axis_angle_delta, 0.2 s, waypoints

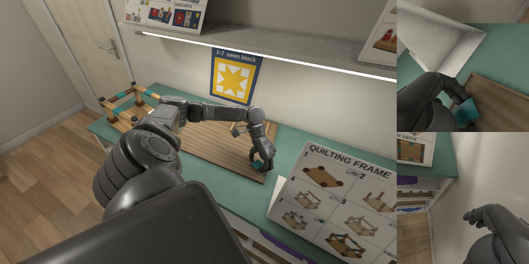R 278 -377 204, -25 4 -97, 95 -16 -26, 96, tips 15 -12 123, 21 106 124, 4 106 125, -13 107 122, -28 104 102. L 432 291 23, 0 0 -100, -11 99 0, 43, tips 15 -18 124, 24 -76 126, 6 -76 125, -10 -40 66, -21 -39 60. Base. Head 62 46. Camera 30 71 619, 32 62 -72, 88 -47 0

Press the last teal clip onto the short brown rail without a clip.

right position: 0.0 0.0 0.0
left position: 0.0 0.0 0.0; gripper: 3.4; thumb: 0.0 -0.5 0.0; index: 0.0 0.6 0.0; middle: 0.0 0.4 0.0; ring: 0.0 0.0 0.0; little: 0.0 0.0 0.0
base: 0.0 0.0 0.0
